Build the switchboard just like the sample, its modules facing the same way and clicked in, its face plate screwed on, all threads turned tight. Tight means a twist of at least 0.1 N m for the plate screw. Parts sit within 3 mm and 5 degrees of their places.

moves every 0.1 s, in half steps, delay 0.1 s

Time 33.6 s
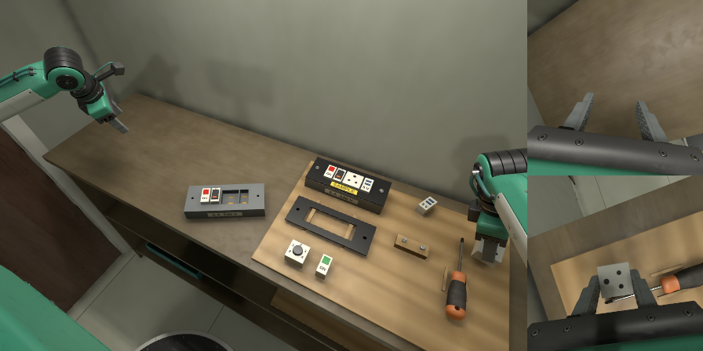C549 R614643322527594480438501422044e576579243 L391624417506594534543528414061e304596366

R400478537522486508500
R400482537522484508500e501496486
R400484537521484507500e502492491
R397486537519484505500
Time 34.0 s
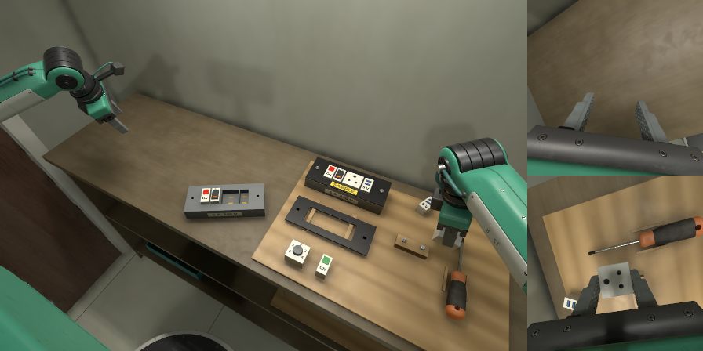C549 R593637329525597496446511416044e576578237 L391624417506594534543528414061e304596366

R398490535519484505500
R398490535517484504500
R398490535514484501500
R398490535513484500500
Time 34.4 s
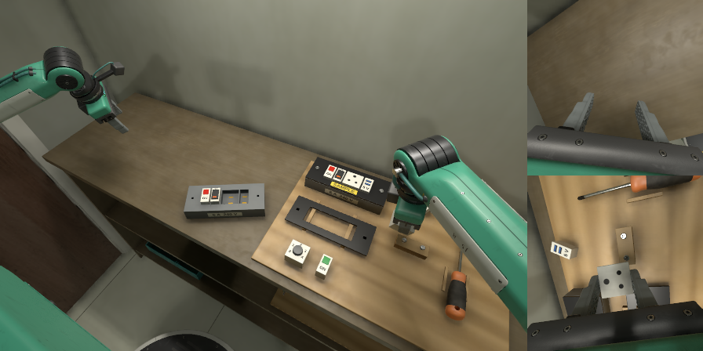C549 R571635336521597512456521413044e576578238 L391624417506594534543528414061e304596366

R400492534511486499500e496498543
R398494533508486499500e494494552
R398492533505486497500
R399494531503486497500
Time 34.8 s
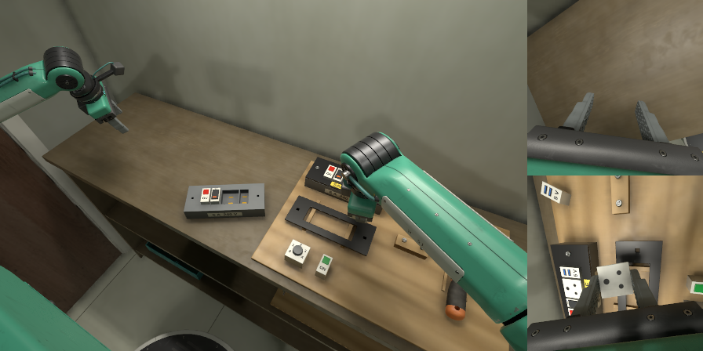C549 R548633343520595522466528410044e575578246 L391624417506594534543528414061e304596366

R401496530501486496500
R401496530497486495500e477494587
R399496528495488493500e470492597
R399496528492488494500e460494596
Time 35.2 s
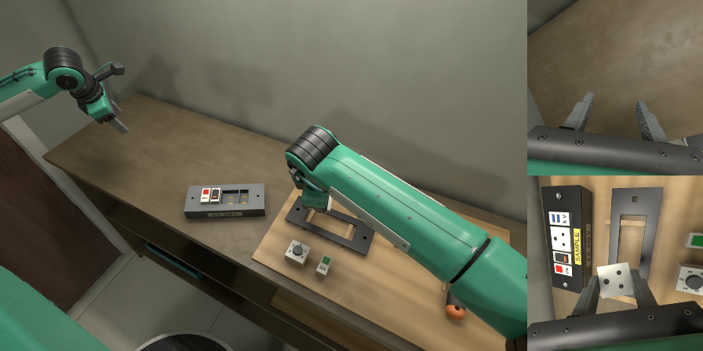C549 R526633350521595525477529407044e571578262 L391624417506594534543528414061e304596366

R399500528489488494500e455498602
R402500528488488493500e446494600
R400502527488488493500e440496598
R402502525485488493500e430496598 Le505500504
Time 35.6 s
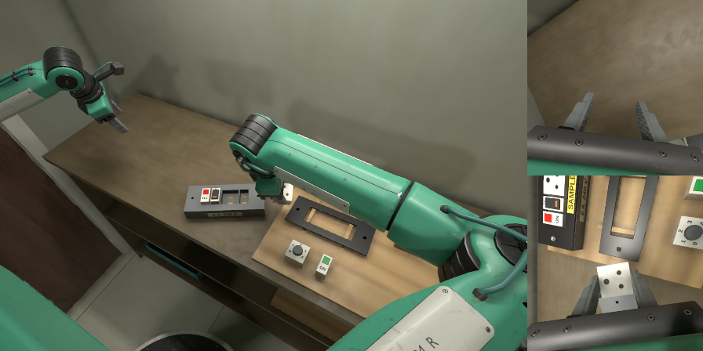C549 R504633356524595519487523404044e561576284 L391624417506594534543528414061e304596366

R403504524485490493500e424498593
R406506523484490492500e418502588
R414508523482490493500e419504576
R433514515488492495500e432508558
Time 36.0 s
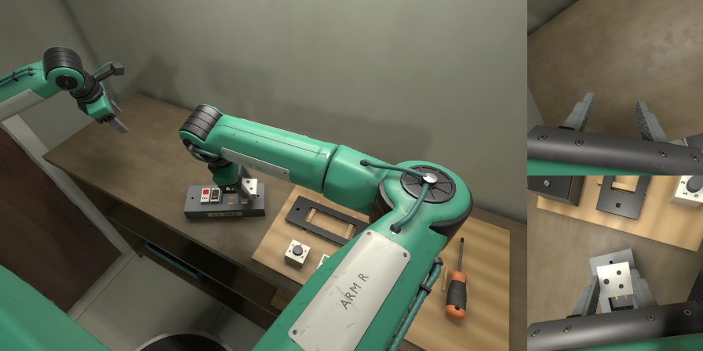C549 R482634361529595510496512401044e544575304 L391624417506594534543528414061e304596366

R456518510493494496500e455512536
R479510503e475506518
hold
hold
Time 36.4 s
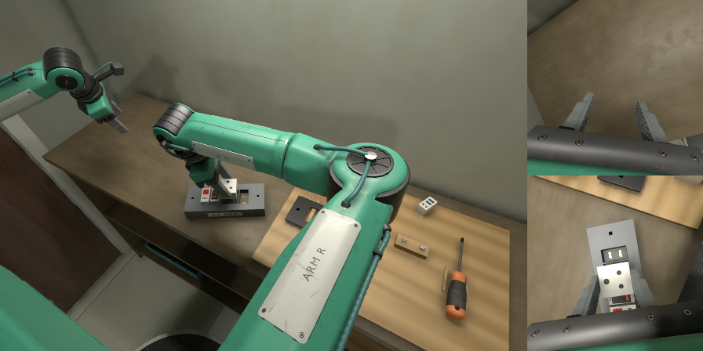C549 R471638364532595505501504400044e533577313 L391624417506594534543528414061e304596366

hold
hold
hold
R503498497
hold
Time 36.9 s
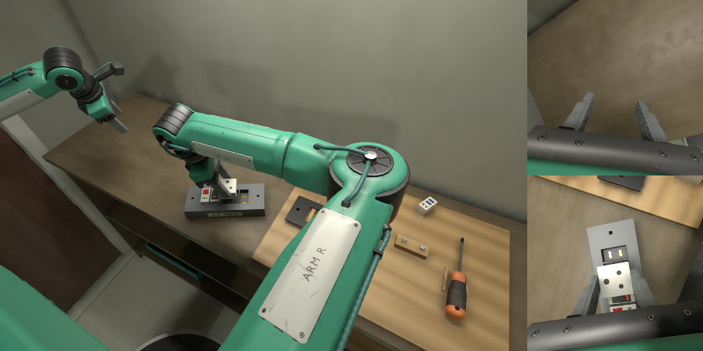C549 R472637364532595505501505400044e533577313 L391624417506594534543528414061e304596366

R503498497
hold
hold
R500510497497500500500
R500522497496500499500
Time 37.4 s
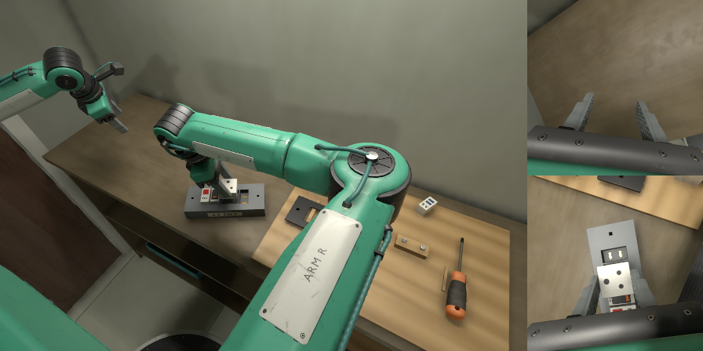C549 R472638364532595505501505400044e533577312 L391624417506594534543528414061e304596366

R501522498
R501516498
R502508494
R502504494498500499500
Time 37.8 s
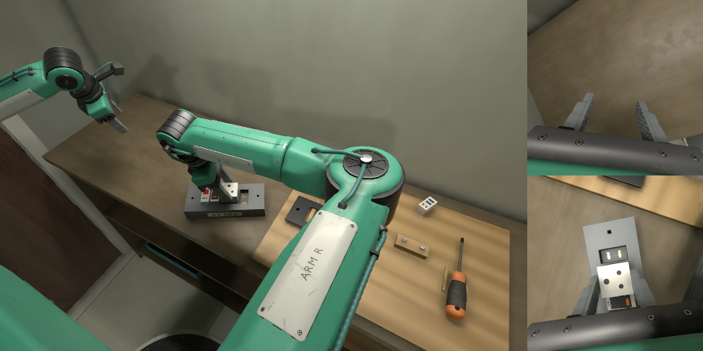C549 R472642364532595503501503400044e532579313 L391624417506594534543528414061e304596366

R501506498494500495500
R498506499492500491500
R498502499
hold
